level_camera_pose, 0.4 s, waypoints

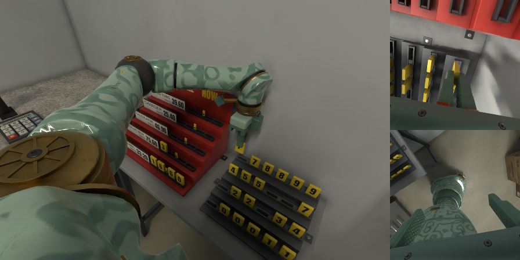R 286 125 -78, 0 100 0, 56 0 -83, 110. L 149 410 456, 1 100 1, 63 -1 78, 7. Base. Head 56 38. Camera 552, 0 62 78, 100 0 0
R571531230500600500556500417110 L537603364501600501563499578007 B500500500 E500500

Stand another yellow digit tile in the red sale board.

L499589368500600500563499578000
